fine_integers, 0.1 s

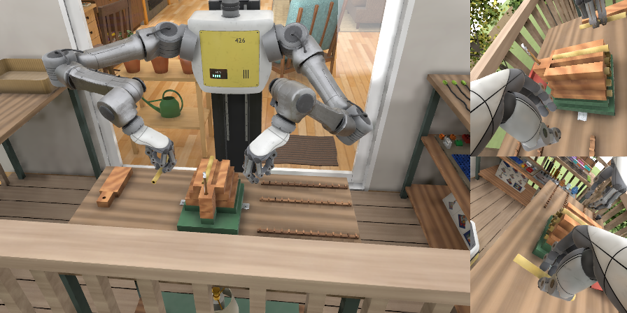R 554 -174 919, -2 -7 -100, 9 99 -7, 9, tips 17 39 134, 25 65 135, 6 64 135, -11 46 62. L 623 134 958, -6 4 -100, -61 79 7, 27, tips 15 -29 134, 26 -72 136, 7 -73 136, -11 -43 71. Base. Camera 1417 153 1574, -81 -9 -57, -9 100 -3
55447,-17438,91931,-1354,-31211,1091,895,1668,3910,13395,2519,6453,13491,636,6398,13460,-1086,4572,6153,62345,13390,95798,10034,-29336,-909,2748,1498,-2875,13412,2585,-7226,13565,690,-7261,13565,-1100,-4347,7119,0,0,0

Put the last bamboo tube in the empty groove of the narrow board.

56246,-12500,94798,-1081,-31222,1240,0,1671,4409,13211,2513,6238,13433,667,6222,13391,-1084,4527,6163,66155,15677,94289,13416,-27917,-1016,2772,1476,-2859,13412,2584,-7234,13563,688,-7269,13563,-1100,-4342,7104,-1,9,4
